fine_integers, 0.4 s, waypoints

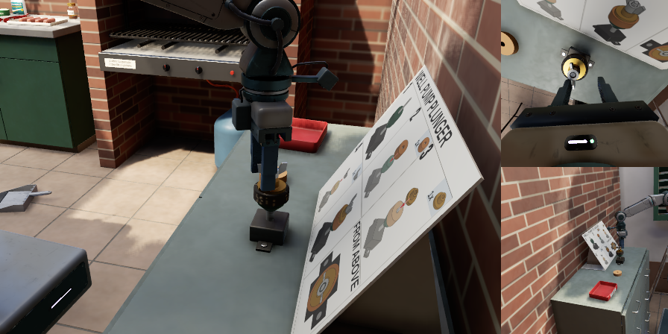R 494 242 126, 0 0 -100, 52 -86 0, 50. Camera 656 -344 432, -27 86 -44, 95 30 2
49378,24235,12583,30249,8410,-36,5005

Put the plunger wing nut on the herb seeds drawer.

50213,26922,12168,30221,8422,-88,5005
